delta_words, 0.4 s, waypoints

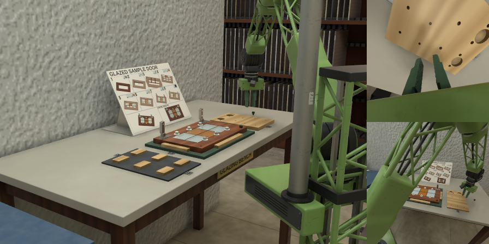R 324 443 2015, 0 100 -1, -98 0 -20, 24. Base. Camera 497, 0 25 97, 100 0 0

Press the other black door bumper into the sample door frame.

R right 34 down 14 away 114 cw 6 B500500500
